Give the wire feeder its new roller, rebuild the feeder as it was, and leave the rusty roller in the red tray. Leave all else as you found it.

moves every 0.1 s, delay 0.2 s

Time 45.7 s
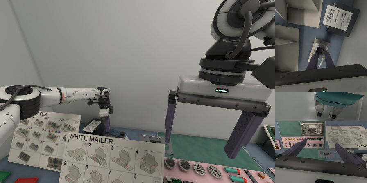C523 R535553295500600500404500530128e596498253 L448617376500600500466500594024e411531313

L500501499499490500500
hold
L500501500500500500500
hold
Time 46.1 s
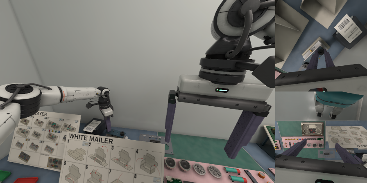C523 R535553295500600500404500530128e596498253 L448617376500600500442500582024e412530313

hold
L500491499500502500500
L502484497500506500500
L508484488500515500500
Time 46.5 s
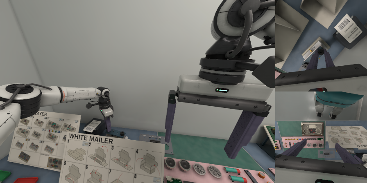C523 R535553295500600500404500530128e596498253 L448616376500600500443500582024e411530313

L515489478500524500500
L521494471500531500500
L524498468499534500500
L524501467499535500500
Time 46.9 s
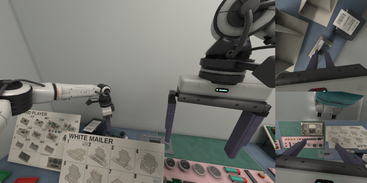C523 R535553295500600500404500530128e596498253 L454611367500600501474499597024e407526311

L523505467499535500500
L523512468500535500500e502499501
L521519471500535500500
L517528477499534500500
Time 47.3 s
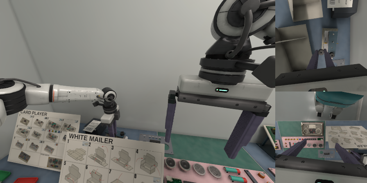C523 R535553295500600500404500529128e596498253 L465614353499600501528500596024e407525310

L512535484499534500500
L507539491500535499500
L503540495500535499500
L501538498500531500500
